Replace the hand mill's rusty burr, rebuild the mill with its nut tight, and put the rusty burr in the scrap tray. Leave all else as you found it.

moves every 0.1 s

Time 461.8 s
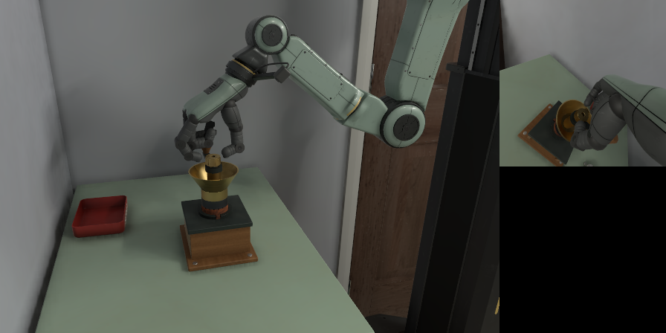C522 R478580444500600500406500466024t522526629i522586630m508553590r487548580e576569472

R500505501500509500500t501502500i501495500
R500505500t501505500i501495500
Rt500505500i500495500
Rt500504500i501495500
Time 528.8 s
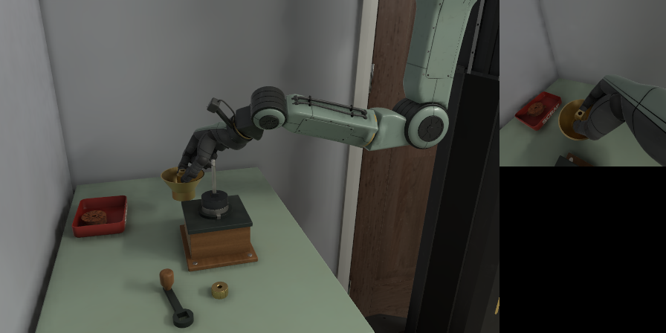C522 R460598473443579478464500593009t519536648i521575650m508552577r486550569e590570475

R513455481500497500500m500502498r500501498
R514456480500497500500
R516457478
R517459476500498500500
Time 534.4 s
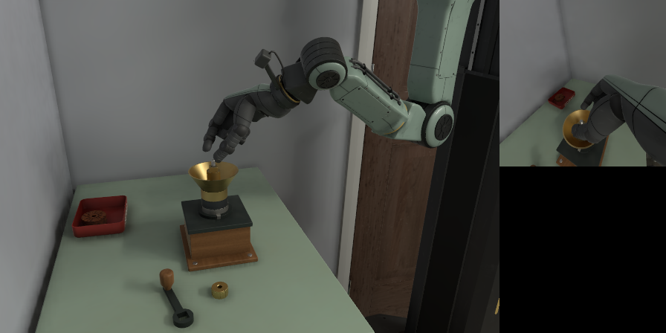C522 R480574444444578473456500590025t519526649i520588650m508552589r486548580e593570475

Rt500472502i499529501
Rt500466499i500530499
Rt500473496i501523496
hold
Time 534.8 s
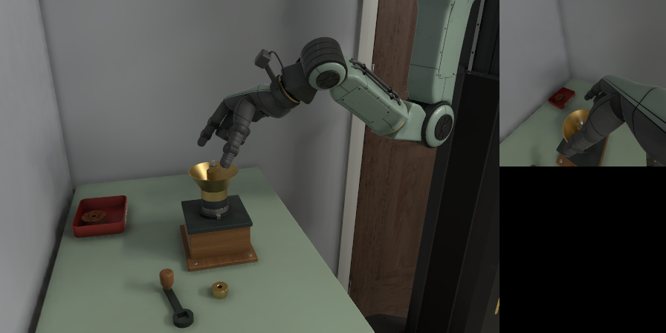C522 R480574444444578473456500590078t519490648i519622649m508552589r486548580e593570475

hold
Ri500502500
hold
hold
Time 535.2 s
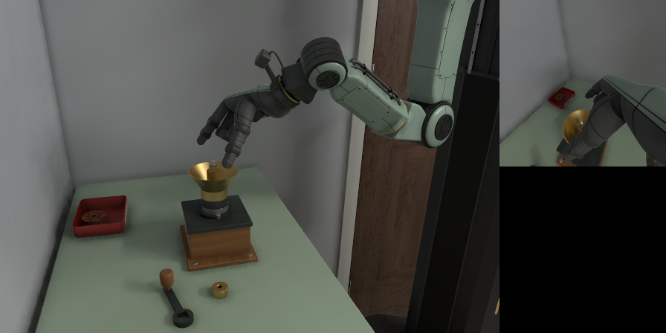C522 R480574444444578473456500590083t519487647i520625648m508552589r486548580e593570475

hold
hold
R499497495501498499500t500507502i500493502
R498493489502496498500t500511502i500490502
R496491480504493497500t500513501i500488501
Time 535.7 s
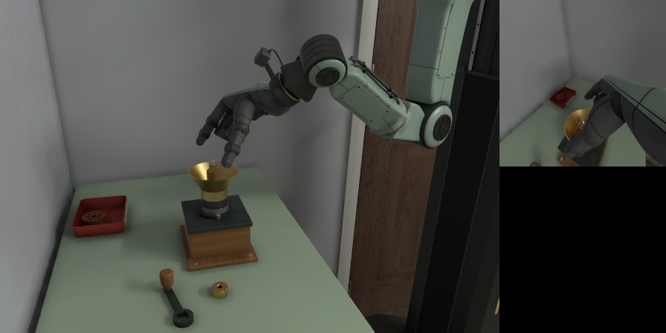C522 R480573442446580472454500589074t519492649i520619650m508552589r486548580e591570474

R494492472506490496500t500512500i500489500
R493498468507488495500t500510500i500490500
R493503467507488495500t500510500i500490499
R493508466507488495500t500509497i500490493
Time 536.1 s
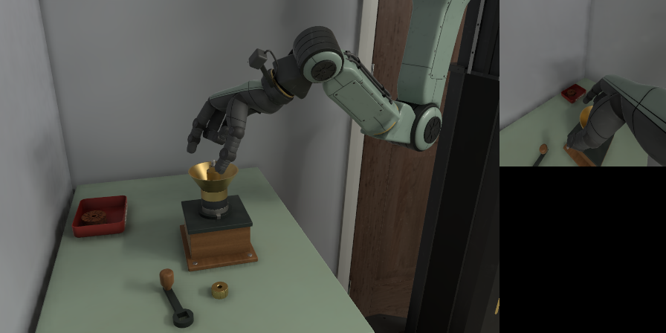C522 R477572428457586473440495579053t519507649i520605650m508552589r486548580e583570467

R493512467507488495500t501510490i501490488
R493515469506487495500t502510484i502491484
R494518470506488495500t502509483i501495491
R494519471507488495500t501504490i501496493
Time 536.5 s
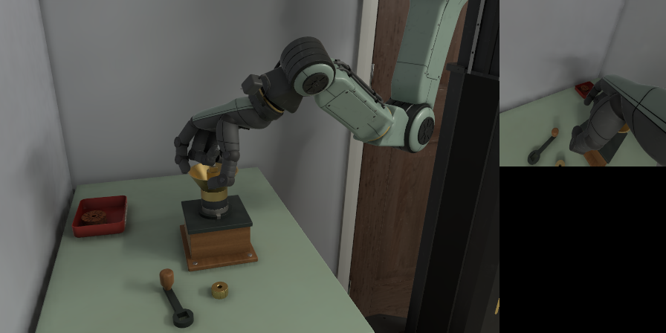C522 R475579414468592476426492566032t522521634i521591634m508552589r486548580e577568462

R494521472507488495500t500504495i499500501
R495522474506488495500t500505498i500498501m500500499r500500499
R495523474506488495500t500500499i500500498m499500500r501500500
R495525476507488495500t500498502i500500499r501500500
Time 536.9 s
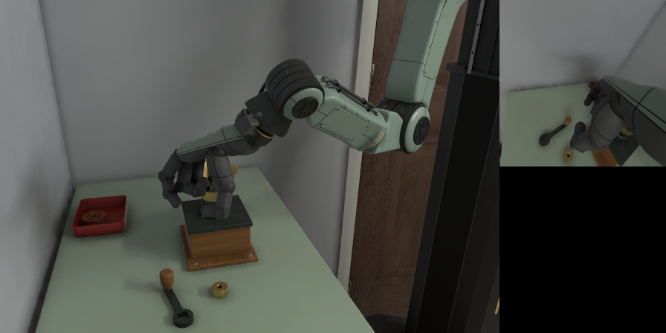C522 R473589402480596481414492551027t522525628i521590633m508552589r487548579e572566456

R494526477507488496500t500500502i500498499m500500499r500500499
R495527478506488495500t500505500i501494499m501500496r499500496
R496528479506488495500t500506498i501493498
R496529481506488495500m500500496r500500496
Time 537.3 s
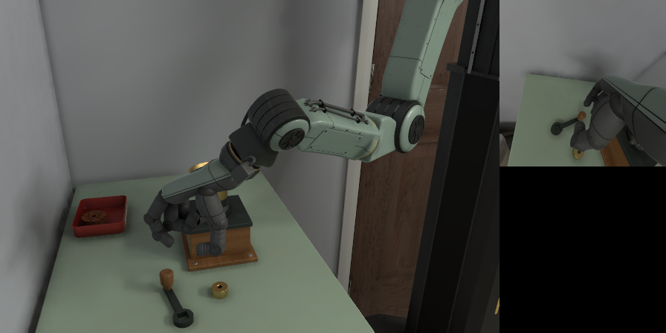C522 R471601393490599489406494533022t522527629i522585631m508552586r486548576e567564451

R497530484506488496500t500497499i499504499m500500504r500500503
R497527488505490496500i499505499
R498523492504492497500r500500504
R499517496503494498500i500501500
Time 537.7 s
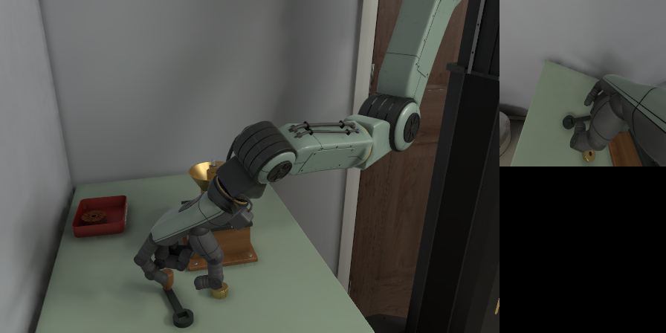C522 R470613387498600497402498518026t522525628i522588630m508552589r486548579e564562447

R500512498502495498500
R499508499501497499500
R500506500501498500500
R500504500
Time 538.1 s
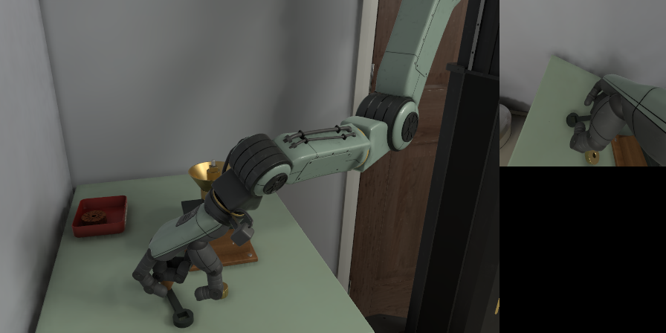C522 R470618387500600500401500512027t522525628i522588630m508552590r487548579e563562447

hold
hold
hold
R500504500500500499500
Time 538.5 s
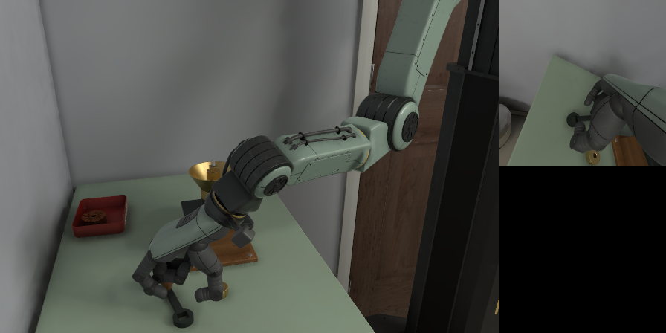C522 R470618387500600500401500512027t522525628i522588630m508552590r487548579e563562447

R501509499
R501515499
R500519499
R500518500
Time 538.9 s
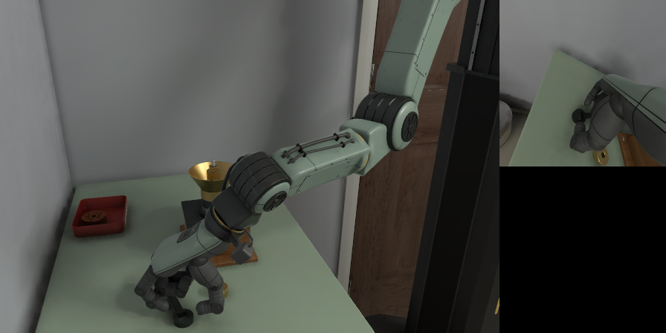C522 R470625386501600500401501512027t522525628i522588630m508552590r487548579e562561446

R500514500t500501500i500498500
R500510500t501505500i501495500
R500505500
R500502500i500495500
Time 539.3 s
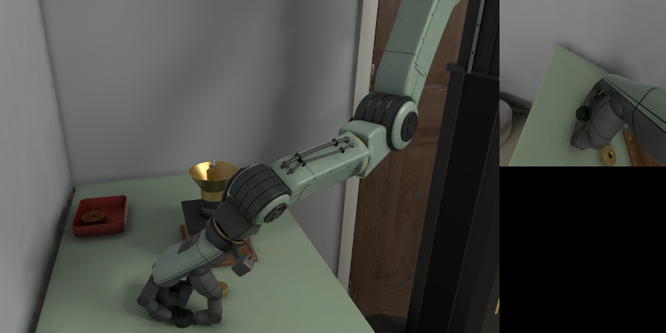C522 R470629386501600500401501512020t522529628i523584630m508552590r487548579e562561446

Rt500502500i500495500
Rt500502500
R500500500500499500500t500502500i501495500
Rt500501499i500498499
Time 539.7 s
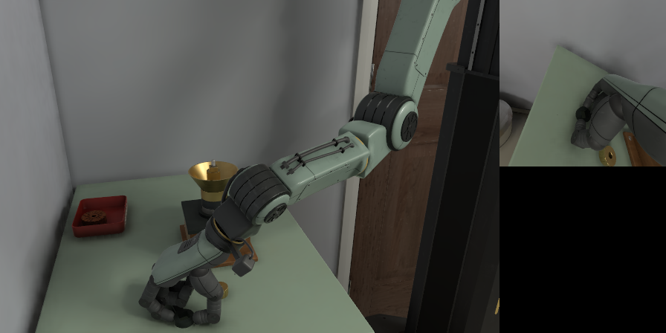C522 R470629386500600500401500511017t522530629i523580631m508552590r487548579e562561446

Rt501508497i502492496m500500497r500500497
Rt501515495i502486493m500499496r500500496
Rt502516495i503484493
R500498500t501517494i503482492m500500496r500500497
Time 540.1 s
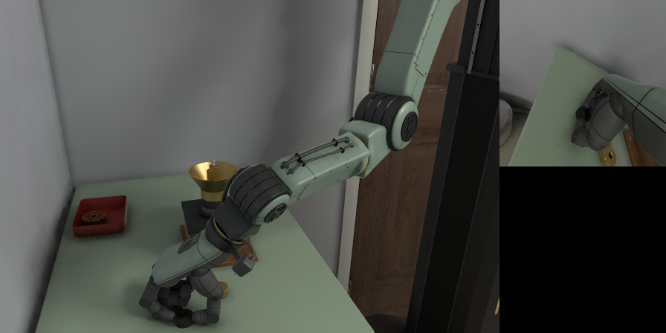C522 R470629386501600500401501511014t523532628i523579630m508552586r487548576e562561446

R500493501500501500500m500500496r500500497
R500484502500502500500t501518493m500500496r500500497
R501470505500503500500m500500496r500501497
R501458508500505500500m500500496r500501497
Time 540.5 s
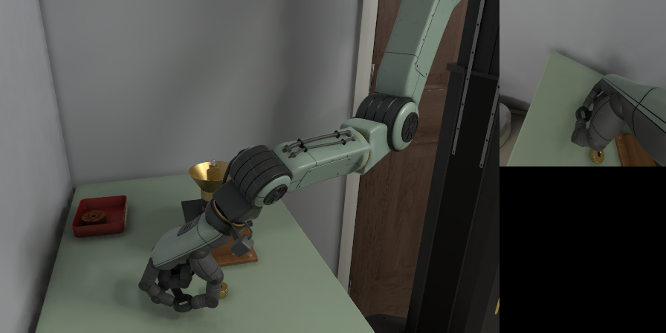C522 R470619388500600499401500515014t523532629i523579631m508552580r487549572e563562447

R502452512501506500500
R503452516501505500500m500501497r500501497
R503454521501505500500
R503456525501505499500
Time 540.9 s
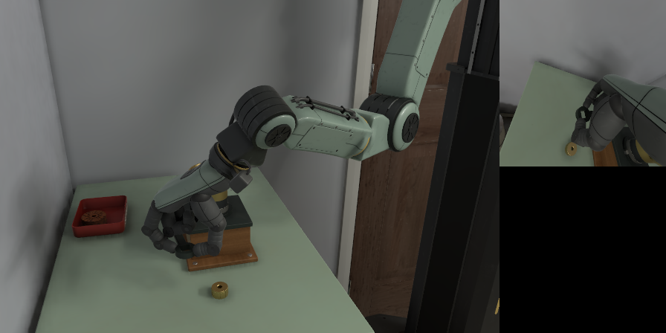C522 R471599396500600500403500523015t523532629i523579631m508553577r486550569e564563449

R503458529500506499500m500501498r500502499
R504460532500506500500
R505463535501505500500
R506466538501505499500
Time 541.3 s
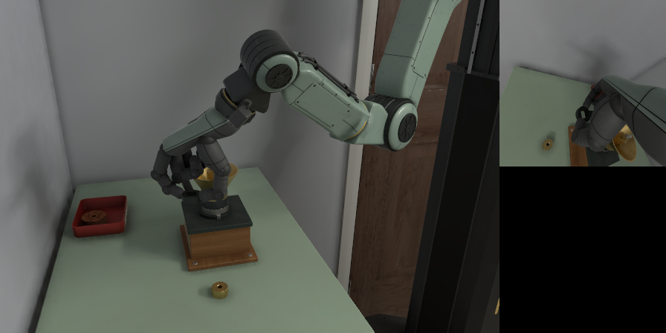C522 R473582410499600499405500531015t523532629i523579631m508554575r486552568e564564452

R506471541501506499500
R506476543501506499500
R506484546501505499500
R507492547501505500500
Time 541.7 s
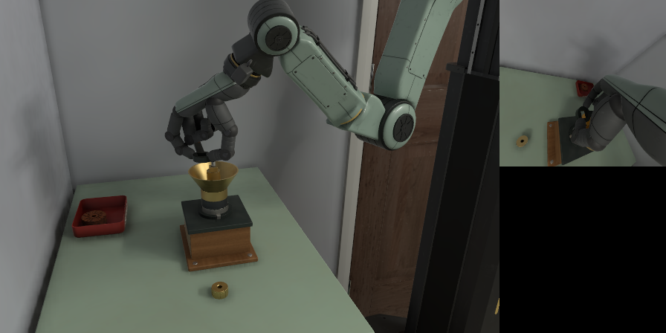C522 R476573429500600499408500538015t523532629i523579631m508554575r486552568e565565458

R506501542501505500500
R505508534501504499500
R504511523501503499500
R502510514501502500500
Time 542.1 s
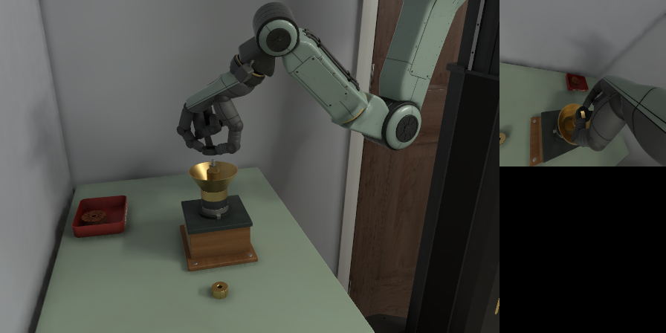C522 R478576442501600499410501543015t523532629i523579631m508554575r486552568e570567464

R501508508501502500500
R501505505
R501503502
R500501501
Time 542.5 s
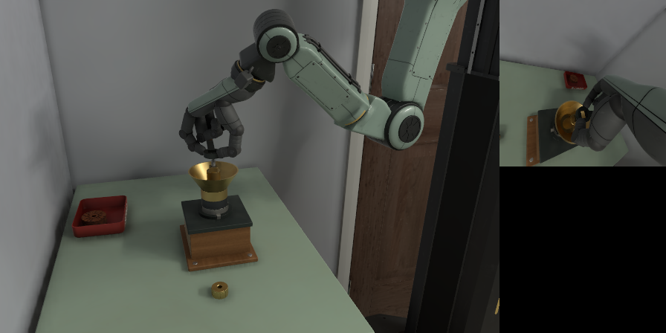C522 R479578444501600500410501544015t523532629i523579631m508554575r486552568e572568466

hold
hold
hold
R501501500
R501503500500499501500
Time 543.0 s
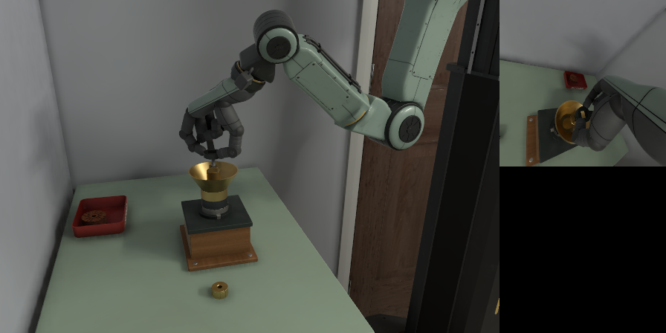C522 R479579444501600500410501544015t523532629i523579631m508554575r486552568e573568466

R500507500
R500509500500499501500
R500510500
R500509500
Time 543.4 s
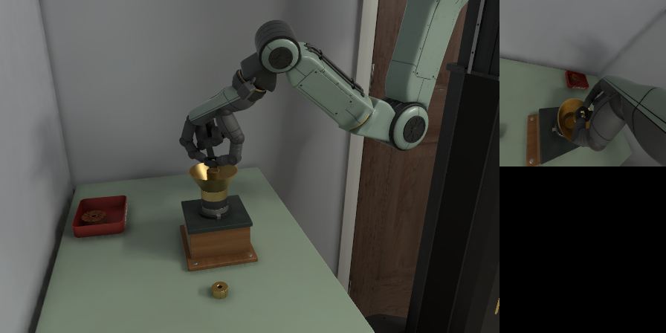C522 R479583444500600500410500543015t523532629i523579631m508554575r486552568e575569467

R501509500
R500508500
R500507500
R499505500
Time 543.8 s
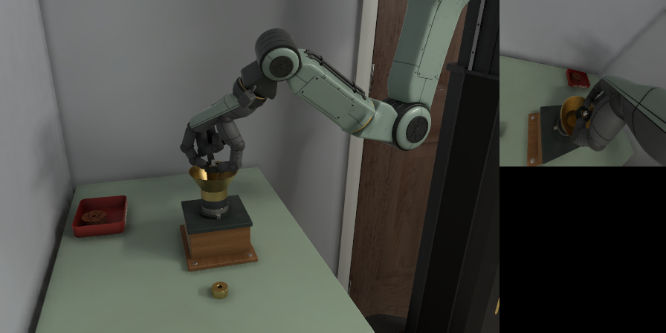C522 R479586444499600500410500543015t523532629i523579631m508554575r486552568e577569468

hold
hold
Rt501513495i503486494
Rt500505498i501495498
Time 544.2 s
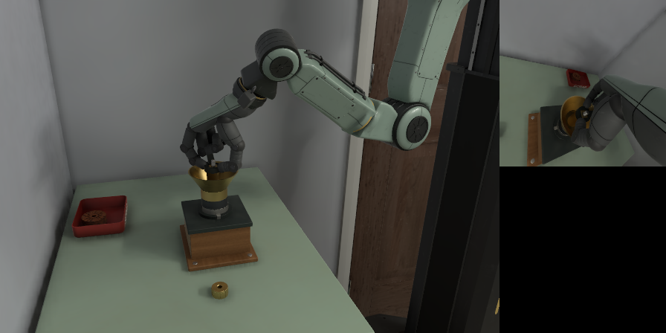C522 R479586444499600500410500543015t523532629i523579631m508554575r486552568e577569468

R500502501499500500500t500499500i500501500
hold
Rt500498500
Ri500501500
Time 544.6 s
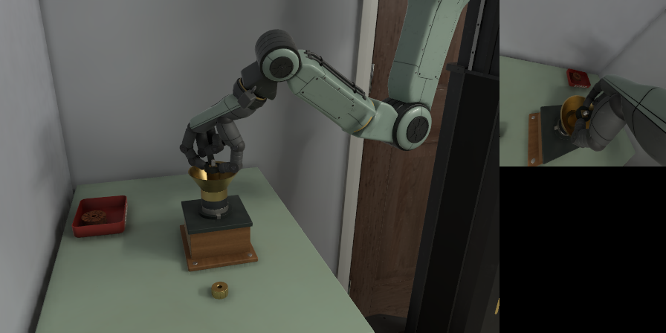C522 R479586444499600499410500543018t523531629i523581631m508554575r486552568e577569468

R500501500t500497500i500503500
Rt500492501i499508499m500499504r500499503
Rt499491500m500499507r500499506
Rt499496500m500501508r500499506
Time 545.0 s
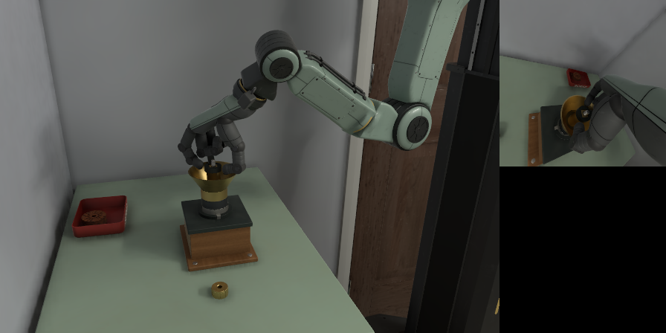C522 R479587444499600499410500543029t522522629i522588630m508553580r487551572e577569468

R500498499500499500500m500500507r500499506
R500493497500496500500t500502500m500500507r500498505
R501488491500493500500t500502500i500498501m500499506r500498505
R503487479500488500500i500498500m500500503
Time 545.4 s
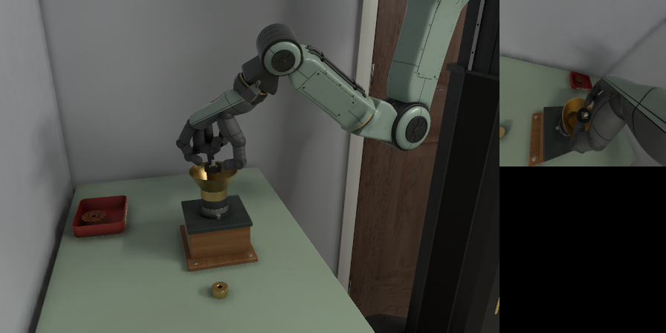C522 R479583441499600499407500536027t522524629i522588630m508553589r487549579e577569468

R504491469501483500500t500507498i501492498m500500498r500500499
R504501463500481500500t500503499i500498499m499500500r500500501
R504511461500481500500t500500501i500501501
R504519463500481500500t500497501m500500502
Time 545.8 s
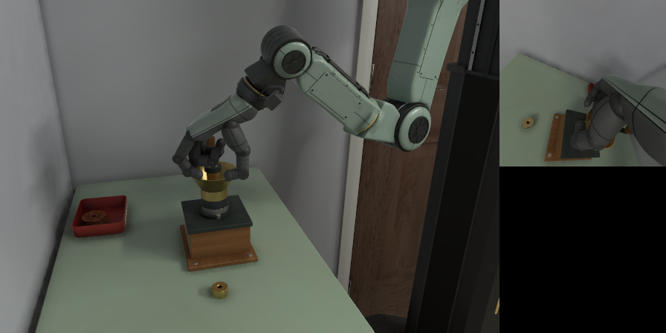C522 R481585425499600500400499508023t522527628i522586630m507553589r487548580e576569466

R504524465499481500500
R504529468499481500500
R504532471499482500500
R504535475499482500500
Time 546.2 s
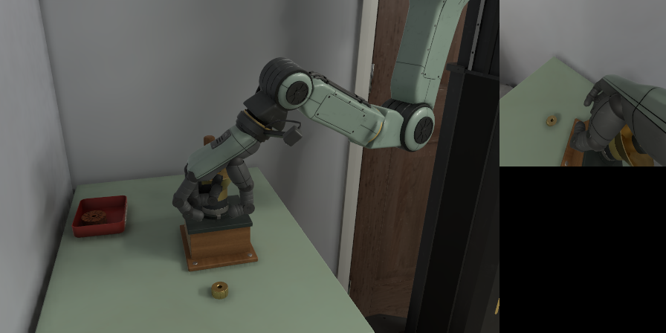C522 R482597411500600500402500480025t522526629i522586631m508553589r487549580e578569466

R503537479499481500500
R502539484499481500500
R501538489499483500500
R501533493499486500500
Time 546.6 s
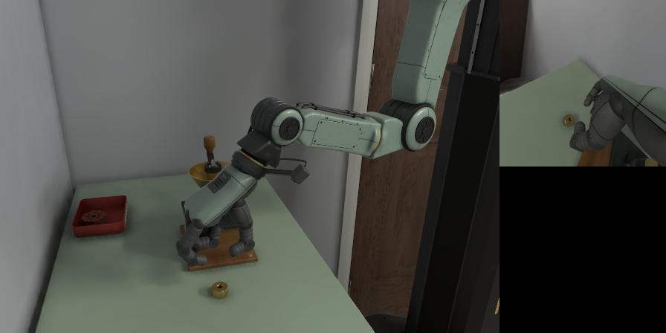C522 R483614404500600500411500454025t522525629i522586631m508553589r487549580e580569467

R501526496499489500500
R500518499500493500500
R500511501500496501500
R500505500
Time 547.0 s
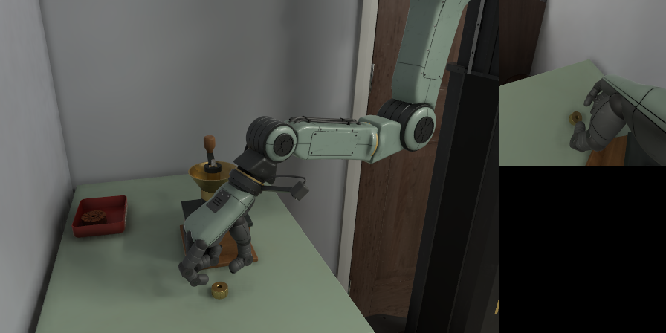C522 R483621403500600500416500445025t522525629i522586631m508553589r487549580e580569467

R501503500500499500500
R500500500
hold
hold
R500501500
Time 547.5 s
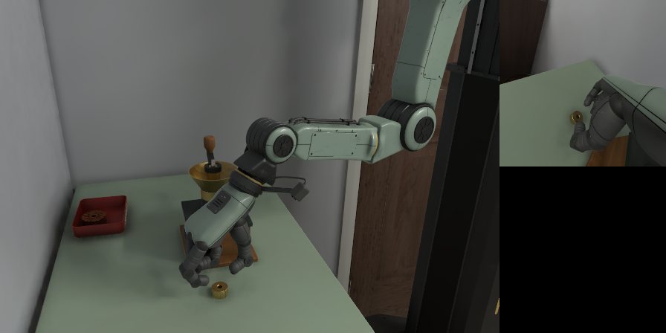C522 R483621403500600500417500445025t522525629i522586631m508553589r487549580e580569468

R500505500
R499510500499500500500
R499515500
R499517501t500502500i500498500
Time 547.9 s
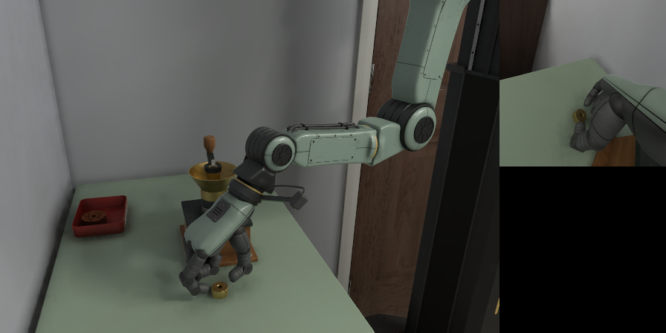C522 R483626403500600500417500445025t522526629i522586631m508553589r487549580e580569468

R500513501t500505500i500495500
R500507500500500500500
Rt500504500i501495500
Ri501495500
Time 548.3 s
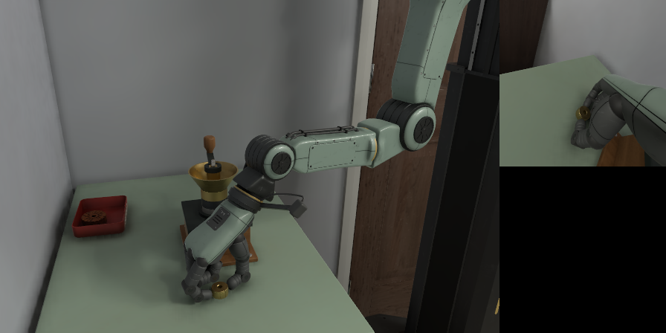C522 R483629403500600500417500445017t522531629i523581631m508553589r487549580e580569468

R500500500t500502500i501495500
Rt500502500i500495500
Rt500503500i500495500
Rt500504500i500499500
Rt500502499i500497498m500500499r500500499
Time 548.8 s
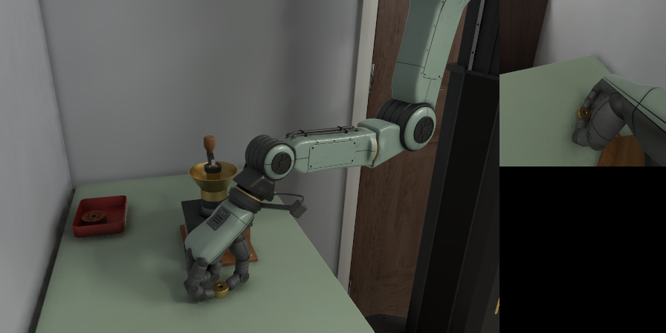C522 R483629403500600500417500445012t522533629i523576631m508553589r487549580e580569468

Rt501506497i502493496m500499496r500500496
Rt501509496i502489495
Rm500500496r500500496
R500498500t501510496i502488495m500500496r500500497
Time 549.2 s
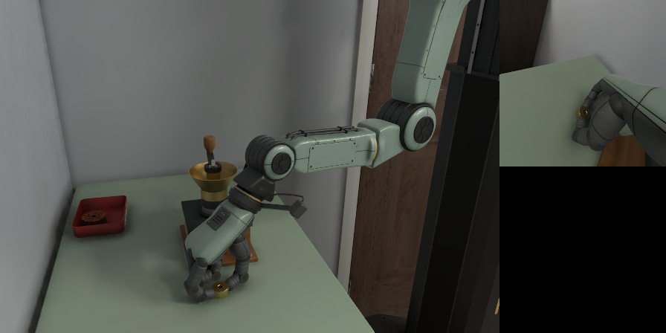C522 R483629403500600500417500445010t523535628i524575630m508552585r487549576e580569468

R500492500500498500500m500500496r500500497
R499483501500495500500m500500496r500500497
R499468503500490500500m500500496r500501497
R499455505500487500500
